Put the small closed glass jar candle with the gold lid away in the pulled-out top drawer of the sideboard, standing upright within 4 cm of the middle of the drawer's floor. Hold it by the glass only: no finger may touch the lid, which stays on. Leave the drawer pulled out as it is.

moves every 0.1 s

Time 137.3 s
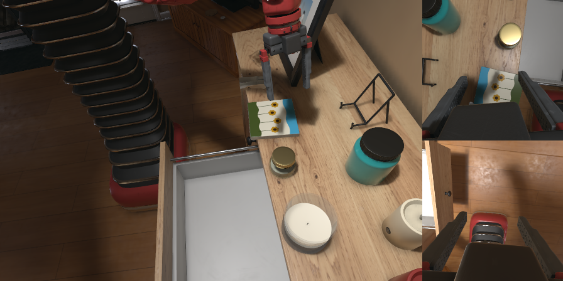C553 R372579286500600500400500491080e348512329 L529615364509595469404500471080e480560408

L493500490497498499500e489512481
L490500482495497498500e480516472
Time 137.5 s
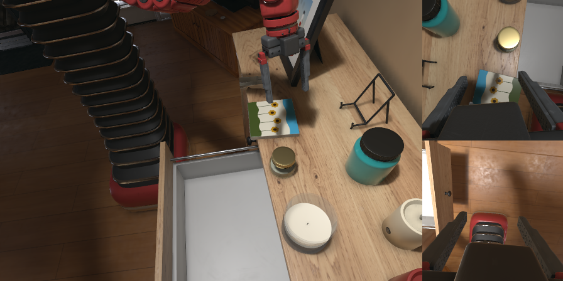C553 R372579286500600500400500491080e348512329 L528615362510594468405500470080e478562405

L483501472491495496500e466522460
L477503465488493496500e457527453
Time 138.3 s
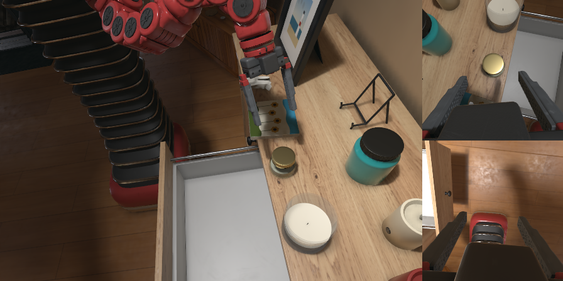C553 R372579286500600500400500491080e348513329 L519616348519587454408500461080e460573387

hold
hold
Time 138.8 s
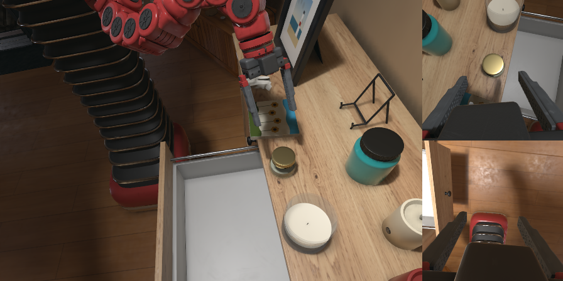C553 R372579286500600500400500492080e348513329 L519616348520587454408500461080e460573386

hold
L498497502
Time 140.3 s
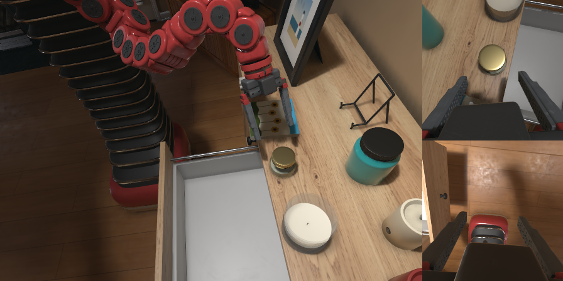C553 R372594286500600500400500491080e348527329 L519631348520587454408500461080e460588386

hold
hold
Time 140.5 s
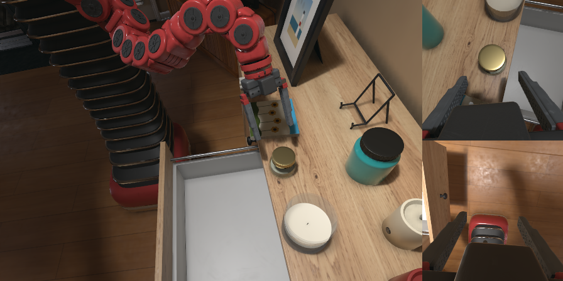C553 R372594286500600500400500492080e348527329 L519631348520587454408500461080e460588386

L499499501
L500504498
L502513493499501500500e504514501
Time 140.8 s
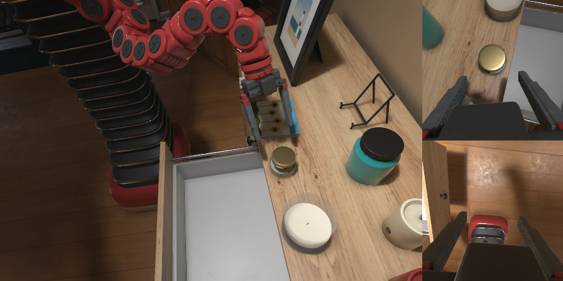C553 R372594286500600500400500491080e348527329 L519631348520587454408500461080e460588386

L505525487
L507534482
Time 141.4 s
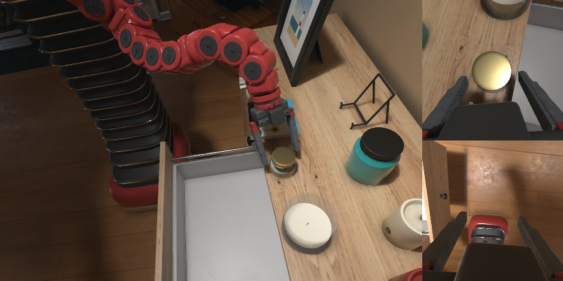C553 R372594286500600500400500492080e348527329 L523648339518587454408499462080e465597389

L503520489
L502514492
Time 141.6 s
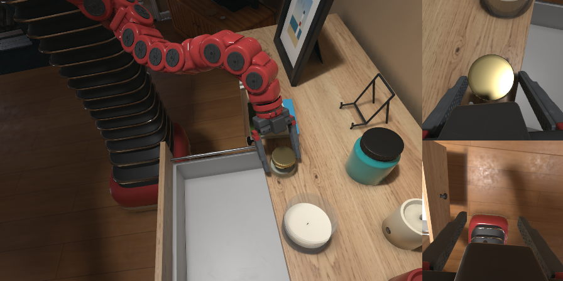C553 R372594286500600500400500492080e348527329 L524652337518587454408499462080e466599390

L501508495
hold
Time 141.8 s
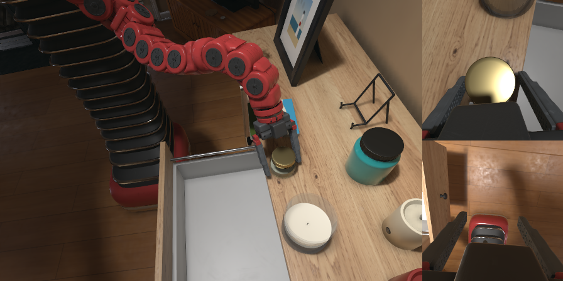C553 R372594286500600500400500491080e348527329 L524655335519587454408499462080e467600390

hold
hold
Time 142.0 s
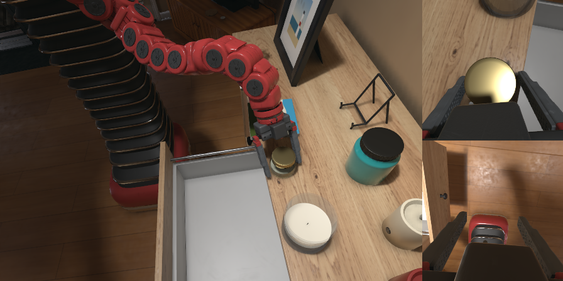C553 R372594286500600500400500491080e348527329 L524655335519586453408500461080e467600390

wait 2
L500498500
L500498499
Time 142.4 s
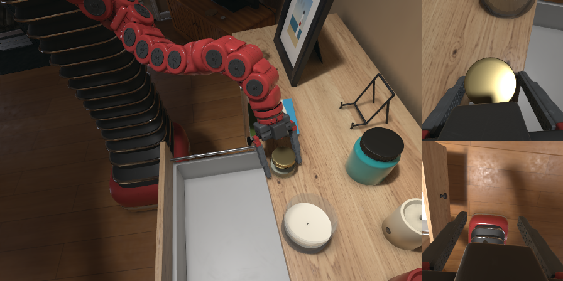C553 R372594286500600500400500491080e348527329 L524655335519586453408500461080e467600390

hold
hold
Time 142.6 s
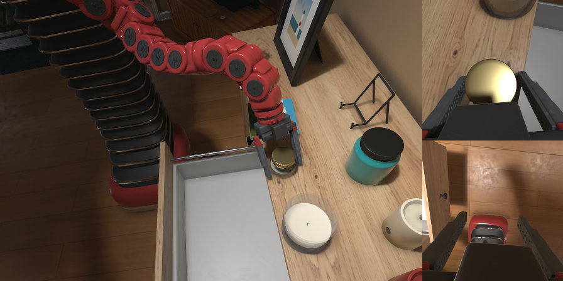C553 R372594286500600500400500491080e348527329 L524655335519586453408500461080e467600390

hold
L498498501500500500482
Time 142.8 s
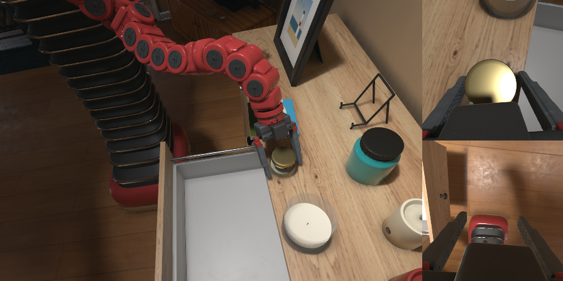C553 R372594286500600500400500491080e348527329 L524655335519586453408500461080e467600390

hold
hold
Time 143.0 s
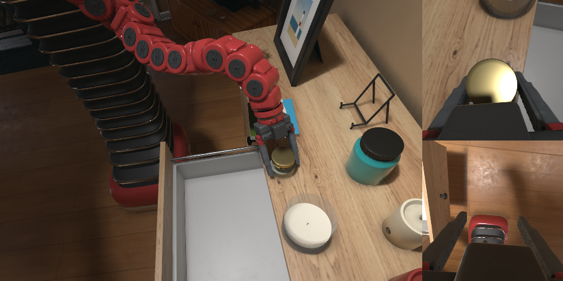C553 R372594286500600500400500492080e348527329 L524655335519586454408500461066e467600390

hold
L499498501500500500493
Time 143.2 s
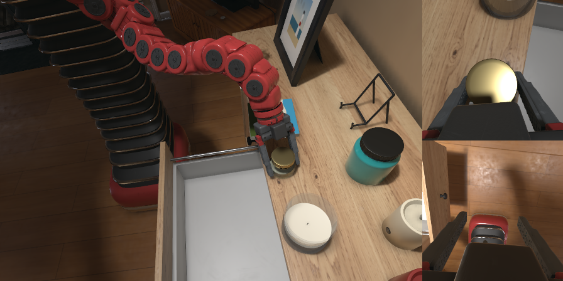C553 R372594286500600500400500491080e348527329 L524655335519586454408500461066e467600390

hold
L499497501
L499488501
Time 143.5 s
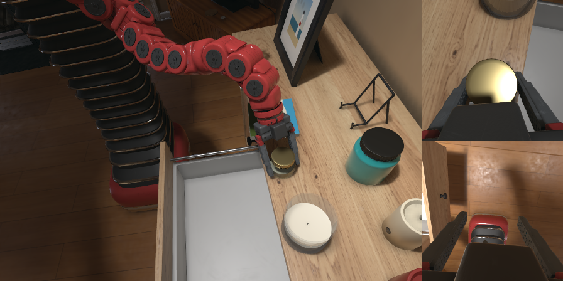C553 R372594286500600500400500491080e348527329 L524655335519587454408500461066e467600390

L499477501
L499468500
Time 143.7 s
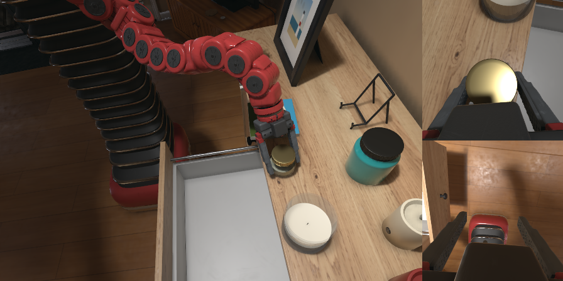C553 R372594286500600500400500491080e348527329 L524651335519586454408500461066e467598389

L499466501
L499475500
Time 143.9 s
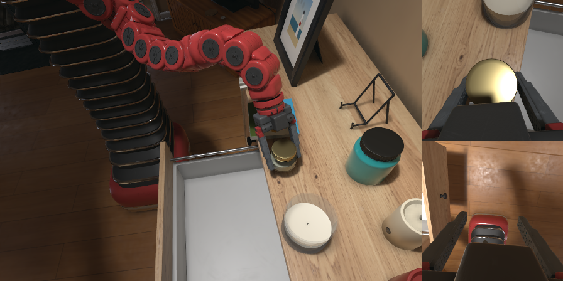C553 R372594286500600500400500491080e348527329 L524645335519586454408500461066e467596389

L499486500
hold
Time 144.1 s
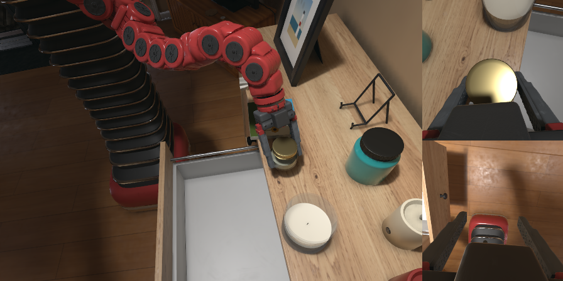C553 R372594286500600500400500491080e348527329 L524644335519587454408500461066e467594388

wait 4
L498498501
hold
hold
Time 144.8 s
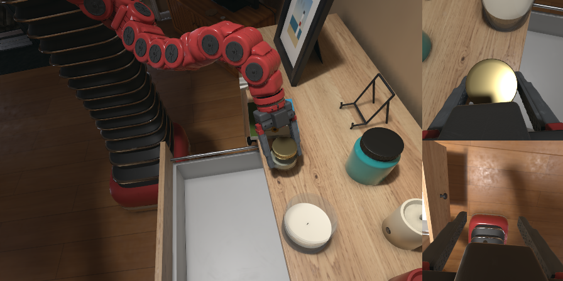C553 R372594286500600500400500491080e348527329 L524644335519587454408500461066e467594388

L486497494
L472497487
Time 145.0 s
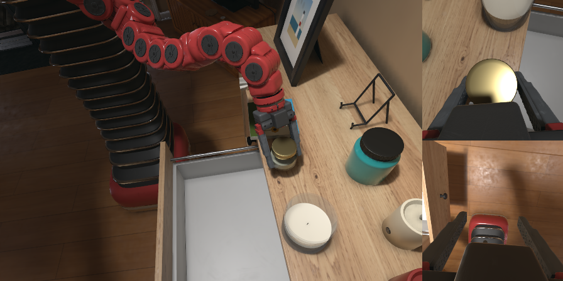C553 R372594286500600500400500492080e348527329 L523644334519586454408500462066e466594388

L455498478
L446500474
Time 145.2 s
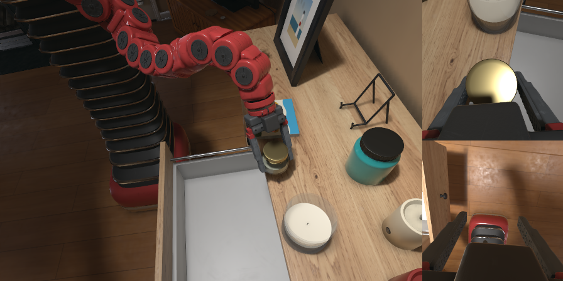C553 R372594286500600500400500492080e348527329 L517644331519586453408499462066e459595383

Re502502499 L441509472e443516467
L442520472e446522474
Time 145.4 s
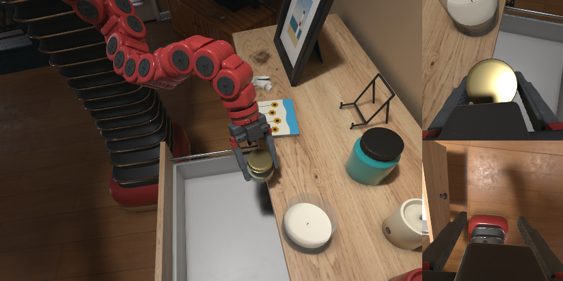C553 R372594286500600500400500492080e348527329 L506644326519586453408499462066e449597377

L450535476
L460547481
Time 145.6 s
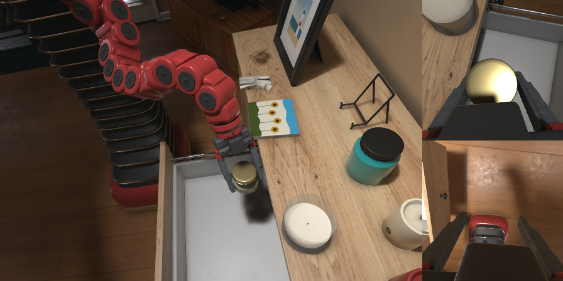C553 R372594286500600500400500491080e348528329 L497650321519586454408499461066e440602373

L470556486
L478562491
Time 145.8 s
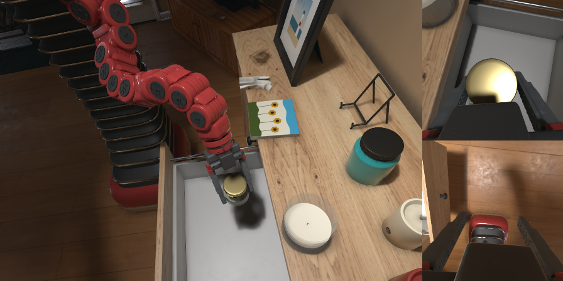C553 R372594286500600500400500491080e348528329 L491660318518587454408499462066e435607373

L486564495
L491566498
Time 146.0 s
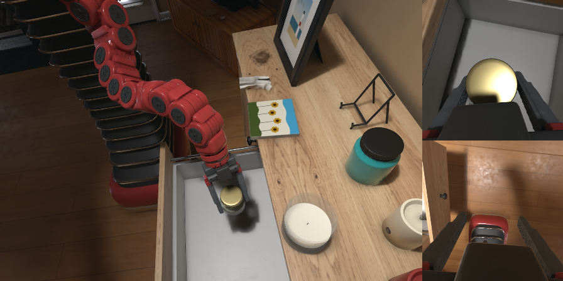C553 R372594286500600500400500492080e348528329 L489672317519587454408500462066e434613375

L495565500499499499500
L498564501
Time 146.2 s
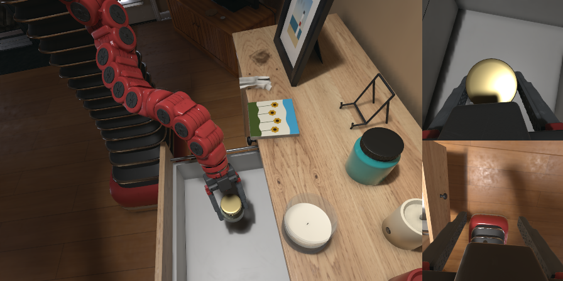C553 R372594286500600500400500492080e348528329 L488684316519587454408500461066e435619377

L498558502
L498552503
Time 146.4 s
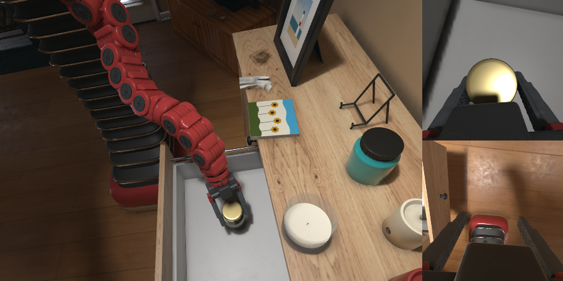C553 R372594286500600500400500491080e348528329 L488695316519587454408500461066e438624379

L499542504e524510510
L499533503
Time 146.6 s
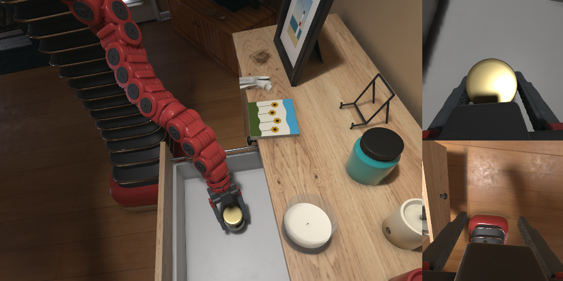C553 R372594286500600500400500491080e348528329 L487704316520587454408500461066e441626381

L499524503
L500516503
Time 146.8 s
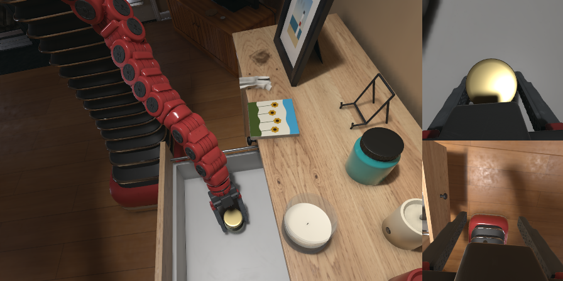C553 R372594286500600500400500491080e348528329 L487709316520587454408500461066e445627382

L501508503
R498499502
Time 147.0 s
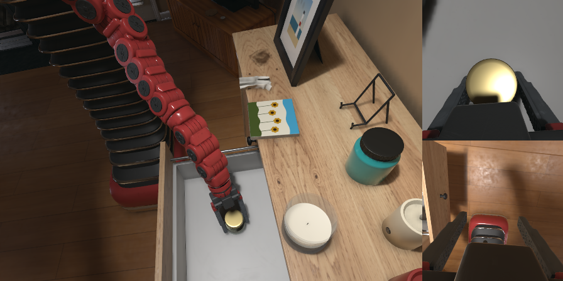C553 R372594286500600500400500492080e348528329 L487711316520586454408500461066e448626383

hold
hold
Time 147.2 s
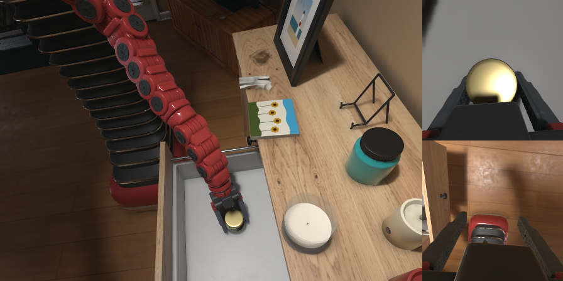C553 R372594286500600500400500491080e348528329 L487711316520586453408500461066e448626383

hold
L499498501500500500500
